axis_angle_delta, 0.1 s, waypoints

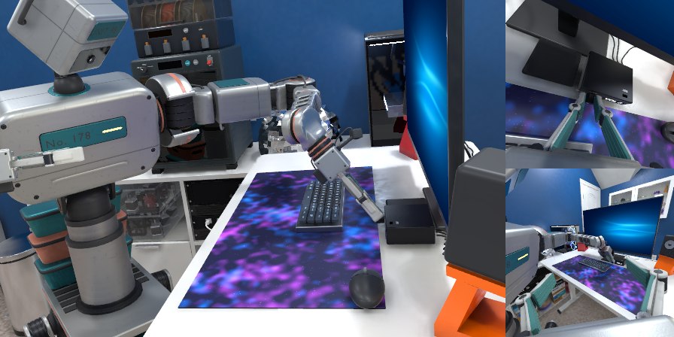R 406 -78 288, 7 100 -7, 98 -6 17, 144. L 651 493 39, 54 30 -79, 70 -68 21, 20. Camera 1421 -294 504, -82 50 -29, 55 83 -12

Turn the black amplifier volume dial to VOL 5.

right position: 0.0 0.0 0.0; gripper: 14.4
left position: 0.4 -0.3 -0.2; rotation: 0.71 0.70 -0.03 17.1; gripper: 1.3
